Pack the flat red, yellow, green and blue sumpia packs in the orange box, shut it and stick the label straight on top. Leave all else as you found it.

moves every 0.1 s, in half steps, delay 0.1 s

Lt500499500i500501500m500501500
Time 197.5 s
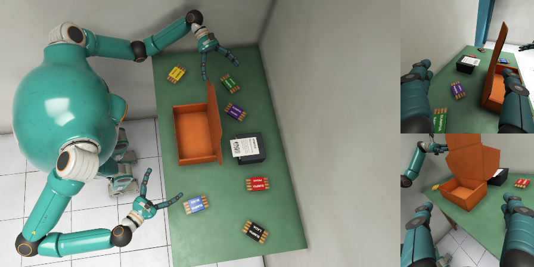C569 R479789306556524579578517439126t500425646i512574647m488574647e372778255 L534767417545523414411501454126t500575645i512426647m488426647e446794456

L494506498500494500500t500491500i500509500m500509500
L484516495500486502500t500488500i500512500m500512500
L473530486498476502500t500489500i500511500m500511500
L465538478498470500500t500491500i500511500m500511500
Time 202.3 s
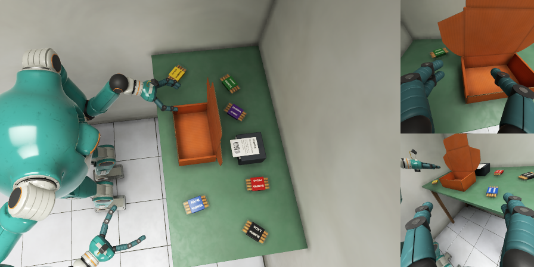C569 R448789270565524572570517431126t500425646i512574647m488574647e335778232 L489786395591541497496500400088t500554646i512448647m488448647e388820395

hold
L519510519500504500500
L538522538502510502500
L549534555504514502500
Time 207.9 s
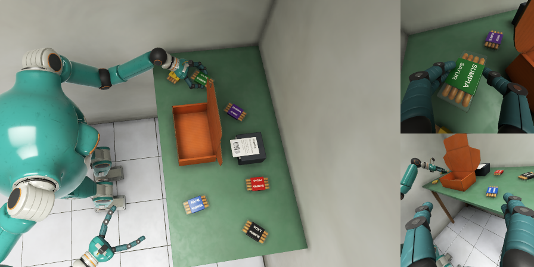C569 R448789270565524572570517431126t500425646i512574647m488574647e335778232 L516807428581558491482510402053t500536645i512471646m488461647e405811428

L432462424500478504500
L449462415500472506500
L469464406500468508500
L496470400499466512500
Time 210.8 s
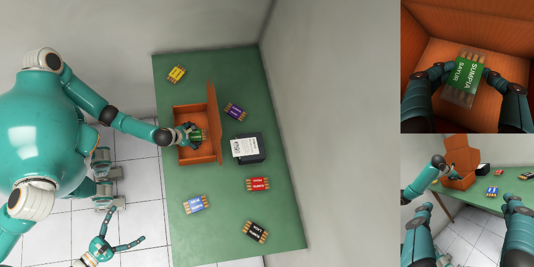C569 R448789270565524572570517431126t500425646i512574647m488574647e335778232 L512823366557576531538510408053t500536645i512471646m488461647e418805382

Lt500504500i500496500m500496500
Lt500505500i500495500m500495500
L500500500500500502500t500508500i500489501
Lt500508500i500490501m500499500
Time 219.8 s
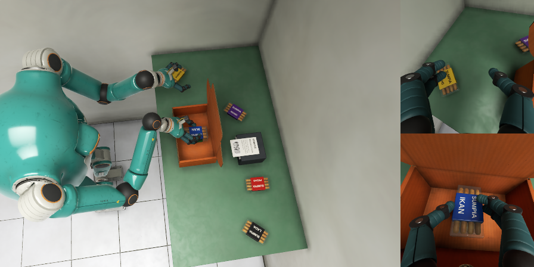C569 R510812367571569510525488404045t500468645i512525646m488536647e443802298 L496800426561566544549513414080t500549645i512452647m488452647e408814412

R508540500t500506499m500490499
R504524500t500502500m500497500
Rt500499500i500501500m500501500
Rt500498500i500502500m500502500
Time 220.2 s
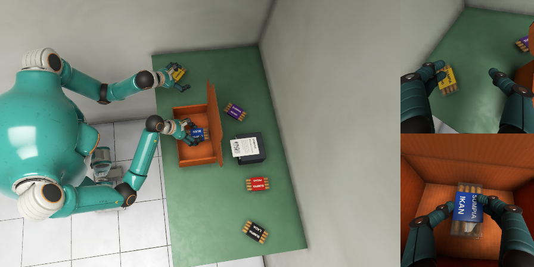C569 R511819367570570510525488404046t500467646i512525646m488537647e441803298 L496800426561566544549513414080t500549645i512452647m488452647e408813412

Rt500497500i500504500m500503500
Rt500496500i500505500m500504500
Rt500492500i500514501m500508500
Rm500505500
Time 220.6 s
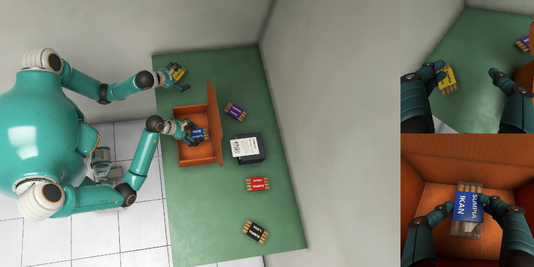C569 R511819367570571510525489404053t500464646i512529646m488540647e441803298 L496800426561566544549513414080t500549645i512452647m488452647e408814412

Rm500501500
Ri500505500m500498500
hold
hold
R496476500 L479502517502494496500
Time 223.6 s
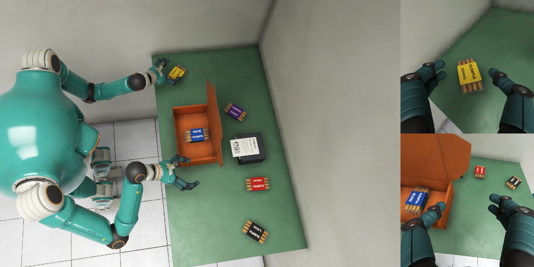C569 R504789317577562514528487405081t500450646i512548647m488548647e436804261 L485813442557558558564513424080t500549645i512452647m488452647e389820417

L513546515t500498500i500502500m500501500e485502511
L508536506t500496500i500504500m500504500
L504520502t500501500i500501500m500501500
Lt500497500i500505500m500505500
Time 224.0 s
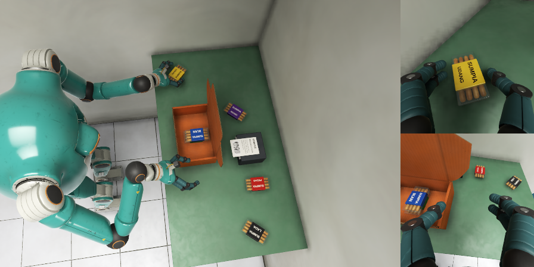C569 R504789317577562514528487405081t500450646i512548647m488548647e436804261 L488822445558557558564513424074t500545645i512454647m488454647e387820418

Lt500501500i500501500m500501500
Lt500496500i500504500m500504500
Lt500488500i500511500m500511500
Li500512500m500512500
Lt500490500i500512500m500511500
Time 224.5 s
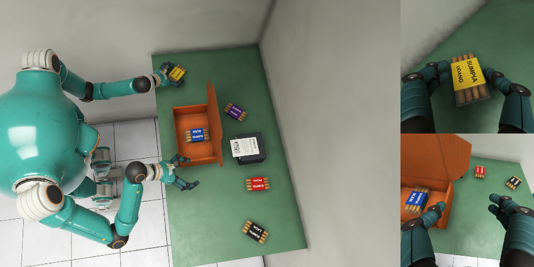C569 R504789317577562514528487405081t500450646i512548647m488548647e437804261 L488823445558557558563513424058t500538646i512462647m488462647e386820418

Lt500498500i500502500m500502500
Lt500495499i500501499m500504499
Lt500492498i500502499m500507498
hold
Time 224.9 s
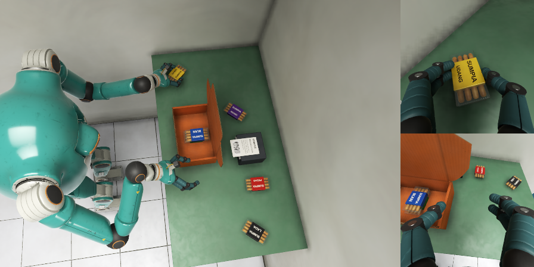C569 R504789317577562514528487405081t500450646i512548647m488548647e437804261 L488823445558557558563513424051t500535646i512468647m488464647e386820418

Lt500491498i500505499m500510498
Lm500511499
Lt500492499i500503500
L498496498m500512498
L494476494
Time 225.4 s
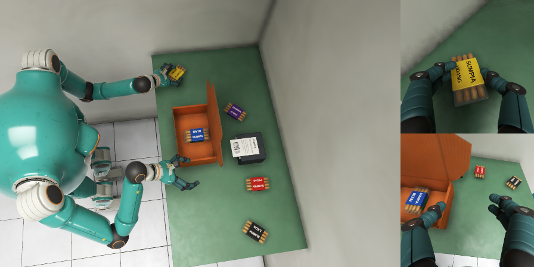C569 R504789317577562514528487405081t500450646i512548647m488548647e437804261 L488823445558557558563513424047t500532645i512473645m488464647e386820418

L493452490500502500500
L495430484500508500500e524494507
L502422474500512500500e531490512
L509432450502518498500e532492502
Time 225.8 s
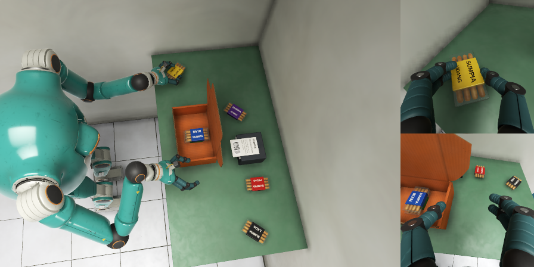C569 R504789317577562514528487405081t500450646i512548647m488548647e437804261 L487813443559557556561513422046t500532645i512474646m488464647e389819418

L518448427502524498500e529494492
L523466413500526498500e525496483
L525476409500526496500e523498477
L523484407502526498500e521498475
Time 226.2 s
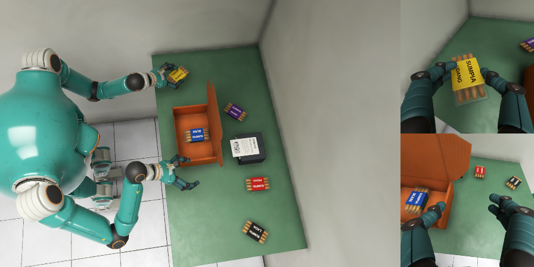C569 R504789317577562514527487405081t500450646i512548647m488548647e436804261 L490801428569556546548513413046t500532645i512474646m488464647e396818417

L523482407502524498500e523496475
L525480407500524498500e526492473
L526484405500524498500e526494473
L526482405500524498500e528492474
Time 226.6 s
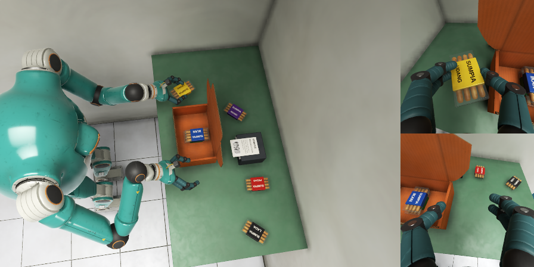C569 R504789317577562514527487405081t500450646i512548647m488548647e436804261 L497797404578554531529513405046t500532645i512474646m488464647e403816409

L525484407500524498500e528490474
L525482407500526496500e528490474
L523484407500526498500e527488476
L523486407500528498500e527488476
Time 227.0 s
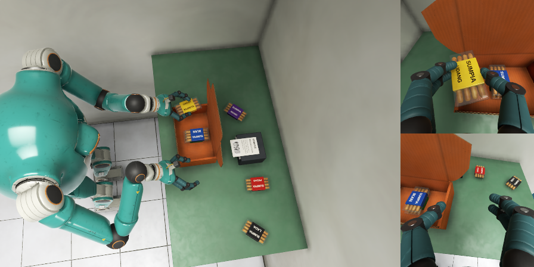C569 R504789317577562514528487405081t500450646i512548647m488548647e436804261 L502793383584552516511513401046t500532645i512474646m488464647e409814403

L525492413500528496500e521488481
L518510439500522498500e506496494
L508516464500516498500
L503518484500512498500
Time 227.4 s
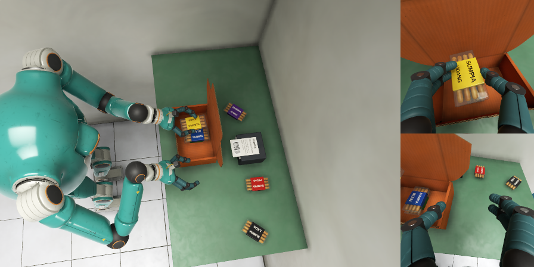C569 R504789317577562514527487405081t500450646i512548647m488548647e436804261 L507792366586551501493514401046t500532645i512474646m488464647e412812401

L502510492500508498500
L502504496
hold
hold
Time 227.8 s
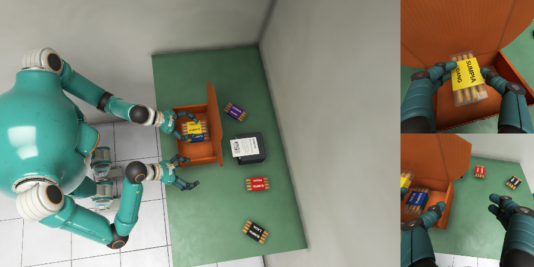C569 R504789317577562514528487405081t500450646i512548647m488548647e436804261 L507794365587550497489514402046t500532645i512474646m488464647e411813402

hold
hold
hold
L500500502
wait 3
L508530500500500506500
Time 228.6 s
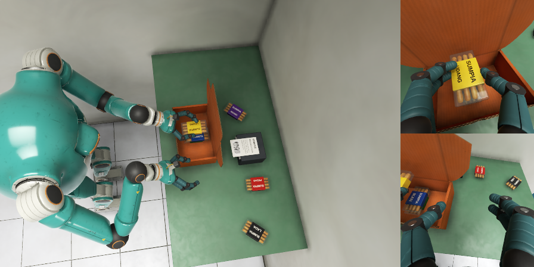C569 R504789317577562514528487405081t500450646i512548647m488548647e436804261 L507794365587550497489514402046t500532645i512474646m488464647e411813402

L514558499501500510500
L516566499501500510500
L516562501500500508500e494504508
L514556501500500506500e495504510
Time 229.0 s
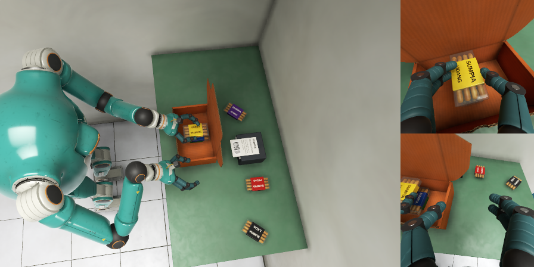C569 R504789317577562514528487405081t500450646i512548647m488548647e436804261 L510806365583555497488514402046t500532645i512474646m488464647e409814403

L510546501500500504500t500494499m500509499
L506526502t500498500m500503500
Lt500501500i500499500m500499500
Lt500502500i500498500m500498500
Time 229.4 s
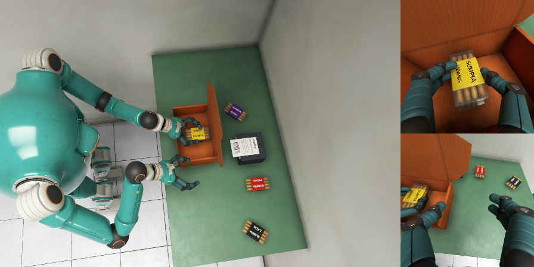C569 R504789317577562514528487405081t500450646i512548647m488548647e437804261 L512814365582557497488513402047t500532645i512474646m488463647e408814403

Lt500504500i500496500m500497500
Lt500504500i500495500m500496500
Lt500508500i500488501m500493500
Li500489501m500496500
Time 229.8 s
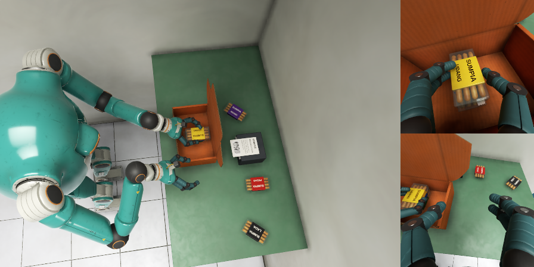C569 R504789317577562514528487405081t500450646i512548647m488548647e437804261 L512814365582557497488513402053t500536645i512471646m488460647e408814403

Li500491501m500500499
Lm500502500
hold
hold
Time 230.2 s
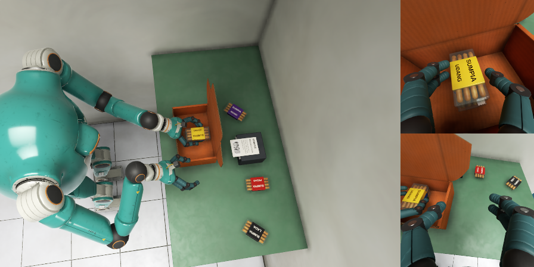C569 R504789317577562514528487405081t500450646i512548647m488548647e437804261 L512814365582557497488513402066t500542645i512460647m488458647e408814403

R527512488500500498500 L494478498i500499500
R554524471 L488454497500500496500
R571532454 L482438497500500492500
R579536447500498498500e490490461 L478432499499500490500t500499500i500501500e506496500
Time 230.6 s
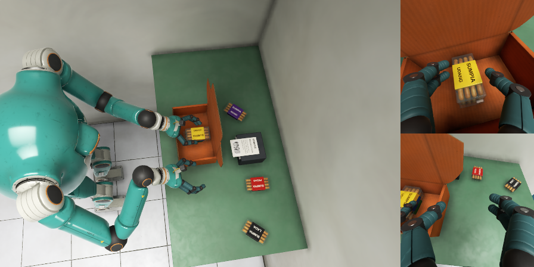C569 R514793312577562514527487405081t500450646i512548647m488548647e435804257 L509806365584555497488514402066t500542645i512459647m488459647e409814402

R589528453500494496500e502482466 L478422505492498496500t500496500i500503500m500503500e516492497
R598520462500492496500e517476481 L477420517488498503500t500499500i500501500m500500499e527484490
R602514468500492498500e530472494 L480436531481496513500m500501500e529484490
R604512476500492498500e540468502 L481454545475494519500e528484494
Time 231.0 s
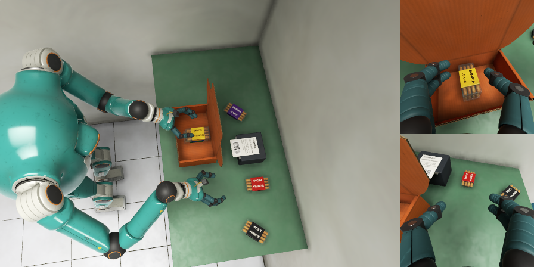C569 R532798303578560517531487406081t500450646i512548647m488548647e436800252 L505791367584555495489507401063t500540645i512461647m488460646e412812401

R605510490500494498500 L471458550473494520500
R606508508500496498500 L461452550473492518500
R600510532500498496500 L460452560475492519500
R589512547 L466456568475492519500e539474516
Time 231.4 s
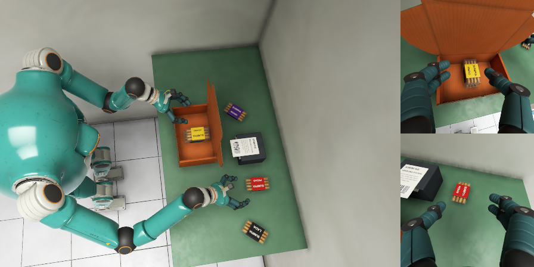C569 R558801303578559521535487407081t500450646i512548647m488548647e450791260 L497780380574565485496483402064t500541645i512460647m488460647e419808399

R558514541500500496500 L475468555481492513500e535474588
R531514524 L478482537489492509500e521474623
R515516515 L478492529492492508500e508476601
R515512513500498498500 L481490525490494505500e501478578
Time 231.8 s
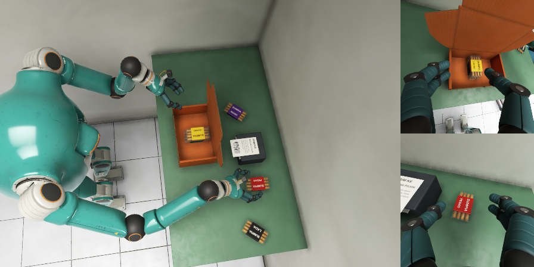C569 R567804309579558521534487407081t500450646i512548647m488548647e455788268 L491775390570569482503472404064t500541645i512460647m488460647e424802419

R515516511 L482490527490494507500e500480568
R512508507 L480488529490494507500e498476562
L478486531490494507500e494476562
L483488523492496504500e493480548
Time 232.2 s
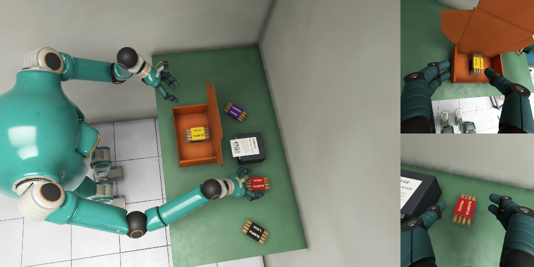C569 R570806311579558521535486407081t500450646i512548647m488548647e456788270 L487773395567571480509466406064t500541645i512460647m488460647e424798430

L489492513496498502500e494488530
L496498506498498502500e497494514
hold
hold
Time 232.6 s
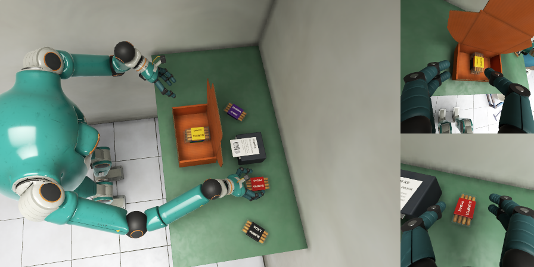C569 R569806311579557521535486407081t500450646i512548647m488548647e456788270 L485772398567572480511463408064t500541645i512460647m488460647e423795438

hold
hold
R510526505
R520554509t500502500i500498500m500498500
R525564511t500505500i500497500
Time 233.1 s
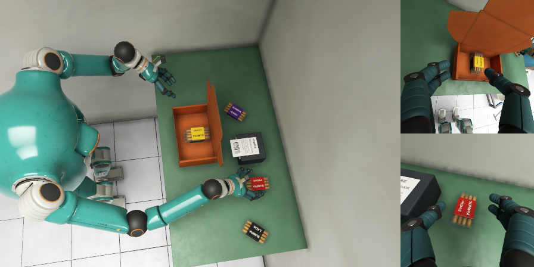C569 R571812312579558521535487407081t500451646i512548647m488548647e457788272 L485772398567572480511463408064t500541645i512460647m488460647e423795438

R527558512t500504500
R520548507t500502500i500499500
R510538503t500504500i500496500m500497500
R504522500t500498500i500499500m500500499
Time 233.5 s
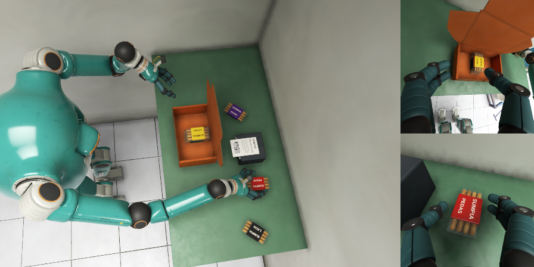C569 R576822313579557521535486407075t500454646i512546647m488547647e458787277 L485772398567572480511463408064t500541645i512460647m488460647e423795438

Rt500502500i500496500m500497500
Rt500499500i500499500
Rt500504500i500496500m500496500
Rt500511500i500488500m500488500
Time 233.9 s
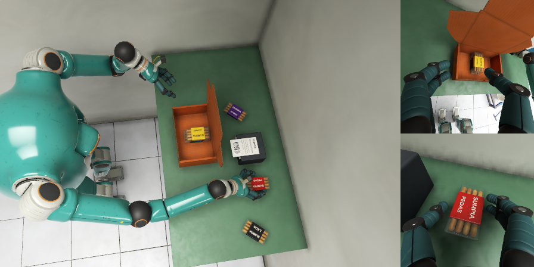C569 R576824313579557521535486407071t500455646i512543647m488544647e459786279 L485772398567572480511463408064t500541645i512460647m488460647e423795438

Rt500512500i500488500m500488500
Rt500512500i500489500m500488500
Rt500503500i500498500m500498500
Rt500505499i500498499m500496499
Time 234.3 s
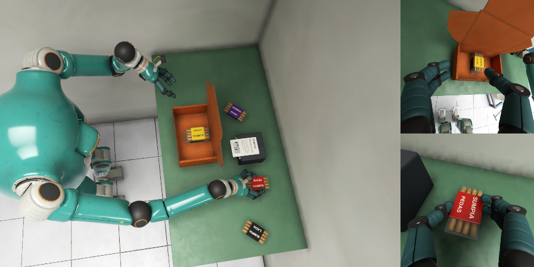C569 R576824313579557521535486407051t500465646i512531647m488535647e459786279 L485772398567572480511463408064t500541645i512460647m488460647e423795438

Rt500508498i500496499m500493498
Rt500507498i500496499
Rt500509498i500495499m500489498
hold
Ri500497500
Rm500488499
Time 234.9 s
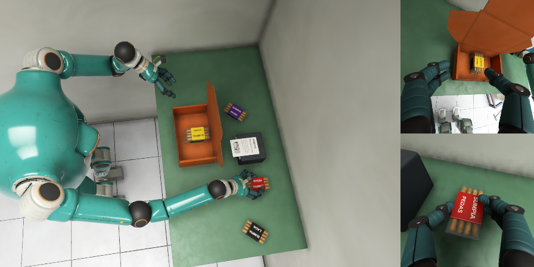C569 R576824313579557521535486407046t500468645i512526645m488536647e459786279 L485772398567572480511463408064t500541645i512460647m488460647e423795438

hold
R498496500
R492474498
R484450495
R473434490500498500500e488506457
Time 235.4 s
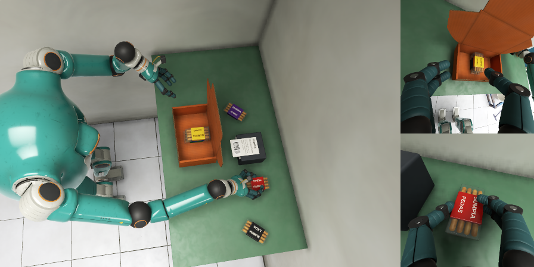C569 R575820313579557521535487407046t500468645i512525646m488536647e458787276 L485772398567572480511463408064t500541645i512460647m488460647e423795438

R457436485
R433460482500496502500
R411490479
R401506482500496502500
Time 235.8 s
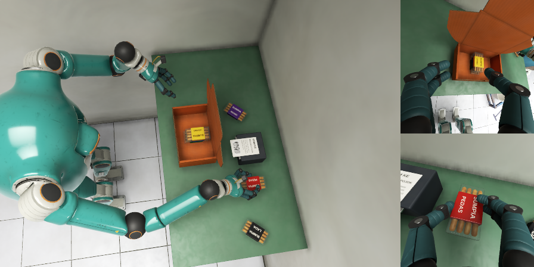C569 R565809310578558523536486408046t500468645i512525646m488536647e453791267 L485772398567572479511463408064t500541645i512460647m488460647e423795438

R399506488500496502500e435540448
R398500498500496500500e437534454
R399492506500494500500
R403482518
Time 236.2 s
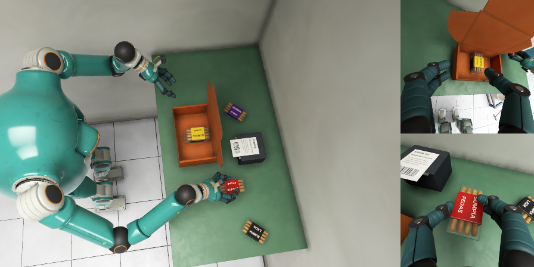C569 R543810308577558524539486409046t500468645i512525646m488536647e439800256 L485772398567572479511463408064t500541645i512460647m488460647e423795438

R406474527502496498500
R412470539
R419468551500500500500e487518517
R432466566500502498500e504514536
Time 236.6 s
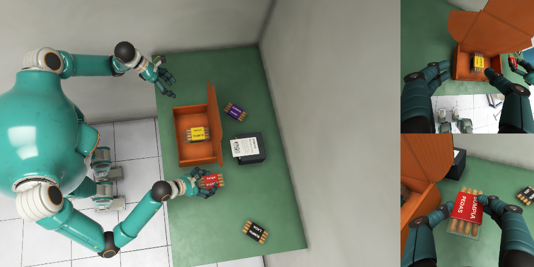C569 R520803315577557527541487410046t500468645i512525646m488536647e429807255 L485772398567572479511463408064t500541645i512460647m488460647e423795438

R443464577e515512555
R457466586502502498500e524508570
R471470592502502496500e530504578
R482476597e529500582
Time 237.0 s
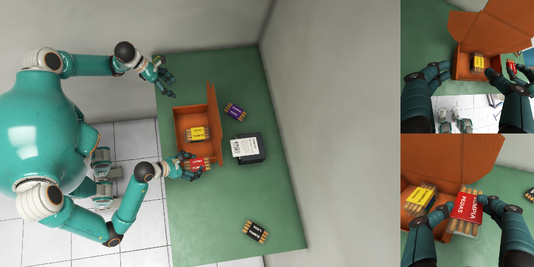C569 R509796330579556526540487409046t500468645i512525646m488536647e431809265 L485772398567572480511463408064t500541645i512460647m488460647e423795438

R488480599502500496500e527494584
R494486602502500494500e521492581
R498494596502500494500e516492575 L500502500
R500504574502500494500e507494552
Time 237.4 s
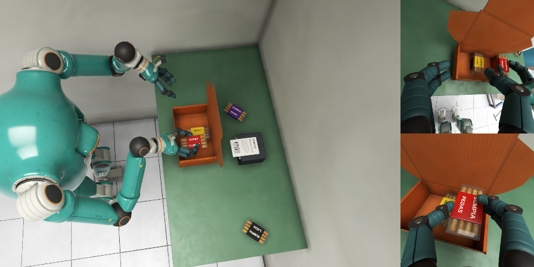C569 R506792352581553526539486409046t500468645i512525646m488536647e437808283 L485772398567572480511463408064t500541645i512460647m488460647e423795438

R501516550e498498528
R500514528
R501508514500498498500
hold
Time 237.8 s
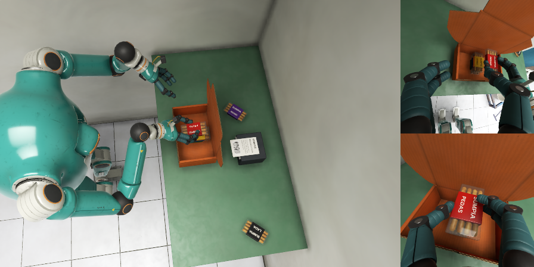C569 R507794364582550526538486409046t500468645i512525646m488536647e438807291 L485772398567572480511463408064t500541645i512460647m488460647e423795438

hold
hold
R506522504500500506500
R514546509497500510500
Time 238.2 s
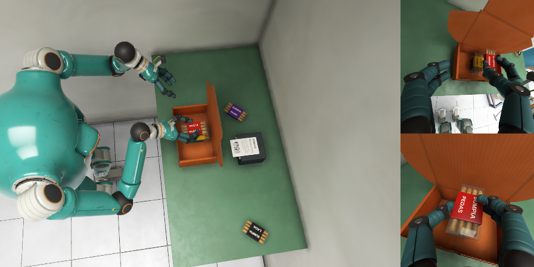C569 R507794365582550527539486409046t500468645i512525646m488536647e438807291 L485772398567572480511463408064t500541645i512460647m488460647e423795438

R515554511497500510500
R514550509498500508500
R512546505e498502496
R510538503498500504500t500505499m500491498
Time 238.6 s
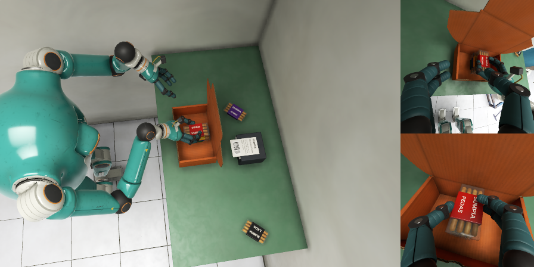C569 R510806367578556526539487409046t500468645i512525646m488536647e436808292 L485772398567572480511463408064t500541645i512460647m488460647e423795438

R506522500t500502500m500497500
R502506500t500499500i500501500m500501500
Rt500498500i500502500m500502500
Rt500497500i500504500m500503500
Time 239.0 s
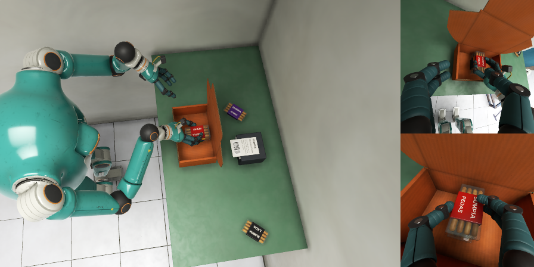C569 R511810367578557525540486409047t500467645i512525646m488537647e436808292 L485772398567572480511463408064t500541645i512460647m488460647e423795438

Rt500496500i500505500m500504500
Rt500492500i500514501m500507500
Rm500504500
Rm500501499
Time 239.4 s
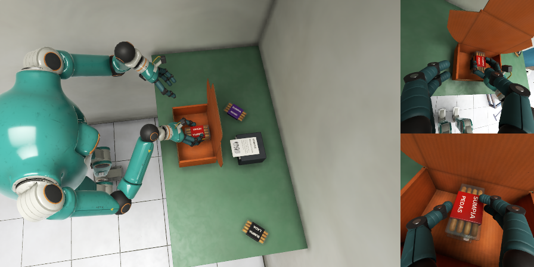C569 R511811367578558525540487409060t500461645i512534646m488542647e436808292 L485772398567572480511463408064t500541645i512460647m488460647e423795438

Ri500505500
hold
Rm500499500
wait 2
R492476500502500496500 L512490499494498506500e514484507
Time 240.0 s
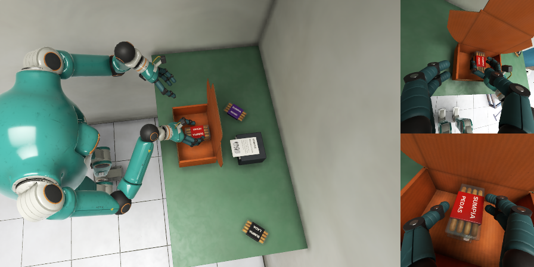C569 R511811367578558525540487409067t500458645i512541646m488542646e436808292 L485772398567572480511463408064t500541645i512460647m488460647e423795438

R484450497502500494500t500501500i500499500 L524478495485496511500e527468512
R472432494506502496500t500505500i500497500m500497500 L532470496479492513500e533458510
R467424490514506499500t500501500i500499500m500499500 L536466496475490517500e534456508
R475428485518508509500m500499500 L538464494473490516500e534454508
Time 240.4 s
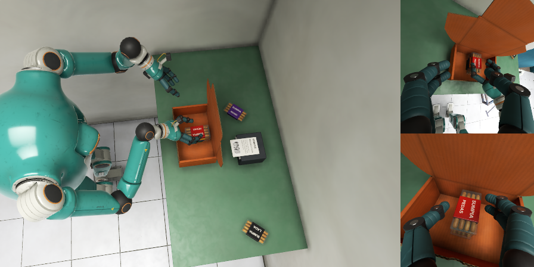C569 R506799366580554527538489408063t500460645i512540646m488540646e436808293 L491767397561574474519454413064t500541645i512460647m488460647e430787440

R489436481521510521500 L538462494473490516500e532454508
R501446480522510527500 L538464494473492518500e530456506
R511452479522510527500 L538462494473492516500e526454506
R515456477522510527500 L536464494473490516500e522456507
